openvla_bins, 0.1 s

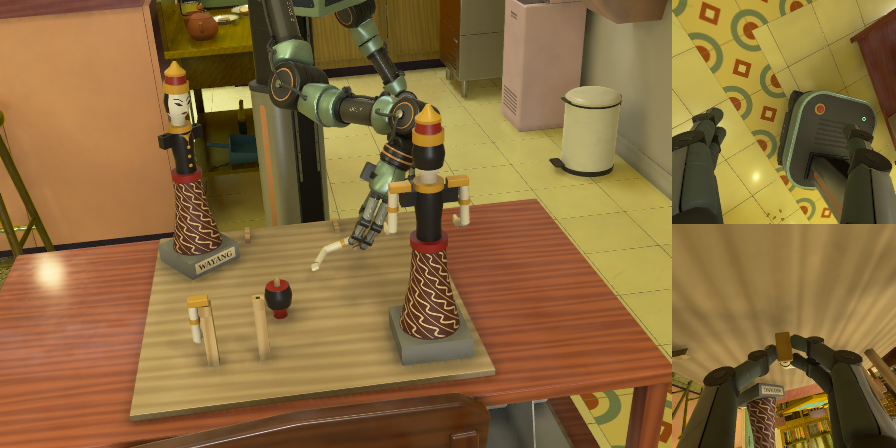R 43 23 1412, -41 88 24, 7 29 -96, 10, tips 0 -14 145, 12 13 146, -12 13 146. L 261 -145 2385, 22 96 19, -43 27 -86, 126, tips 0 75 145, 12 -74 147, -12 -74 147. Base. Camera 1571, -6 -88 -46

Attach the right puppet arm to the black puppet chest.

119 123 113 125 131 125 0 128 128 128 128 128 128 128 128 128 128 128 128 128 128 128 255 128 128 128 128 128 128 128 128 128 128 128 128
